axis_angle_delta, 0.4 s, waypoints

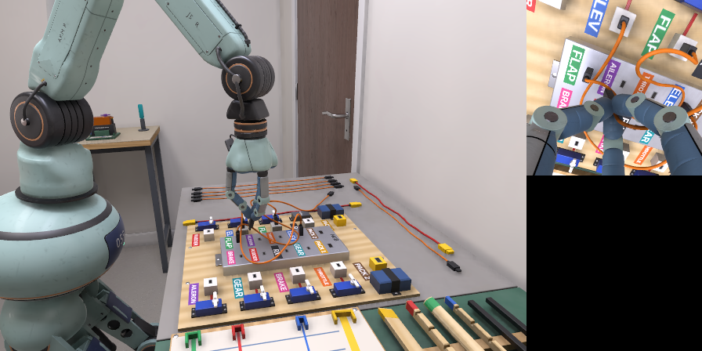R 378 -215 90, -1 0 -100, 99 -16 -1, 0, tips 0 -9 146, 8 1 147, -7 3 147. Base. Camera 302 -831 367, 15 94 -31, 98 -17 -4

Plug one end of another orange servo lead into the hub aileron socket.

position: 0.2 -0.3 -1.2; rotation: -0.61 -0.59 -0.53 0.7; gripper: 0.0; thumb: 0.0 0.8 -0.4; index: -0.4 -0.5 -0.3; middle: 0.3 -0.2 -0.1
base: 0.0 0.0 0.0
